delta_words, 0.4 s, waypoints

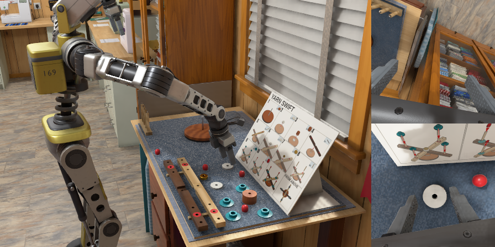R 145 729 1387, 26 96 13, 44 1 -90, 53. L -335 341 2002, 23 97 11, -43 0 90, 110. Base. Camera 778, -1 39 92, 100 2 0

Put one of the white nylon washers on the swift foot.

R down 26 away 1 L right 0 B500500500
